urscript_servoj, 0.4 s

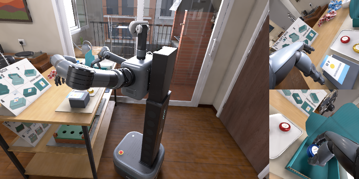R joints 38 40 -29 117 45 -86 27, 584 -103 117, -1 1 -100, 89 46 0, 48, tips 16 15 123, 26 79 124, 6 80 124, -15 74 121. L joints 48 119 -43 124 -84 50 -147, 467 298 184, 0 0 -100, -100 -1 0, 96, tips 17 13 122, 29 -106 123, 6 -107 125, -18 -107 121. Torso joints 578. Base. Camera -350 801 679, 41 -75 -52, -87 -50 4
servoj([0.6624, 0.6945, -0.5016, 2.0335, 0.7834, -1.4949, 0.4673]) # right
rq_move(126) # right
set_thumb([0.016, 0.015, 0.123]) # right
set_index([0.026, 0.079, 0.124]) # right
set_middle([0.006, 0.080, 0.124]) # right
set_ring([-0.015, 0.074, 0.121]) # right
servoj([0.8311, 2.0800, -0.7573, 2.1707, -1.4725, 0.8640, -2.5592]) # left
rq_move(0) # left
set_thumb([0.017, 0.013, 0.122]) # left
set_index([0.029, -0.106, 0.123]) # left
set_middle([0.006, -0.107, 0.125]) # left
set_ring([-0.018, -0.107, 0.121]) # left
set_torso([0.578])
set_base([0.000, 0.000, 0.0000])

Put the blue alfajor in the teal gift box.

servoj([0.5915, 0.6807, -0.5564, 2.0037, 0.7094, -1.3998, 0.4512]) # right
rq_move(165) # right
set_thumb([0.017, 0.028, 0.122]) # right
set_index([0.026, 0.072, 0.123]) # right
set_middle([0.006, 0.075, 0.124]) # right
set_base([0.000, 0.000, 0.0002])
